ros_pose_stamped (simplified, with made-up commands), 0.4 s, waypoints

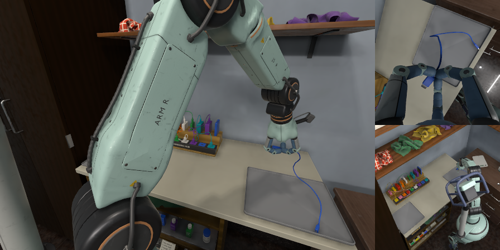R 466 -307 220, 30 -24 -92, -95 4 -32, 3, tips 0 -12 133, 2 3 133, -12 8 131. Base. Camera -150 -185 551, 85 35 -40, 38 -93 0
pose: {position: {x: 0.4658, y: -0.3065, z: 0.2198}, orientation: {x: -0.663, y: 0.722, z: -0.197, w: 0.030}}
gripper: {position: 0.0035}
thumb: {thumb_x: 0.0000, thumb_y: -0.0121, thumb_z: 0.1331}
index: {index_x: 0.0022, index_y: 0.0025, index_z: 0.1327}
middle: {middle_x: -0.0116, middle_y: 0.0076, middle_z: 0.1314}
base: {forward: 0.0000, left: 0.0000, turn_left: 0.000}

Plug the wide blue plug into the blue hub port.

pose: {position: {x: 0.4675, y: -0.2999, z: 0.2203}, orientation: {x: -0.672, y: 0.712, z: -0.203, w: 0.030}}
gripper: {position: 0.0000}
thumb: {thumb_x: 0.0000, thumb_y: -0.0072, thumb_z: 0.1298}
index: {index_x: -0.0016, index_y: -0.0015, index_z: 0.1287}
middle: {middle_x: -0.0079, middle_y: 0.0041, middle_z: 0.1291}
base: {forward: 0.0000, left: 0.0001, turn_left: 0.000}
